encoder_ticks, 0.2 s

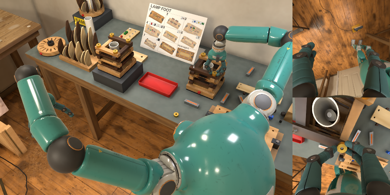R joints 122 96 -108 111 109 -82 166, 402 -374 184, -1 0 -100, -66 -75 0, 18, tips 0 -18 147, 12 17 148, -12 18 148. L joints -6 137 20 77 135 -95 94, 401 457 359, 0 -1 -100, 0 -100 1, 126, tips 0 75 145, 12 -74 147, -12 -74 147. Torso joints 471. Base. Camera -316 449 1112, 60 -34 -73, -53 -84 -5
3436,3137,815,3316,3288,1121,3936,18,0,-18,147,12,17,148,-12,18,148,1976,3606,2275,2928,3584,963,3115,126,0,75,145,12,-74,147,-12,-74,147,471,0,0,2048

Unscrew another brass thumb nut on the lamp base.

3434,3139,818,3317,3287,1119,3909,1,0,-1,139,12,7,143,-12,7,143,1977,3606,2274,2929,3584,963,3116,126,0,75,145,12,-74,147,-12,-74,147,471,0,0,2048
